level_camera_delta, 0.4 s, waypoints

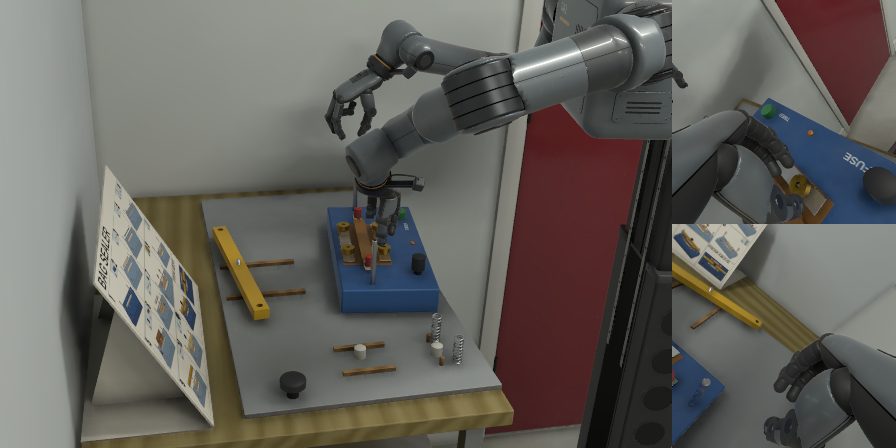R 53 624 1746, 0 100 1, -98 0 -19, 27, tips 17 25 123, 25 68 124, 6 69 124, -13 40 66. L 117 724 1457, 0 100 0, -25 0 -97, 28, tips 17 -24 124, 26 -69 124, 6 -69 124, -13 -40 67. Base. Camera 840, 1 44 90, 100 -3 0

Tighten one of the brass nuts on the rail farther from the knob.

R500510440500440500501t500500500i500501500m500500500r500500500 L470440440500448500499t500501500i500500500m500500500r500500500 B500500500
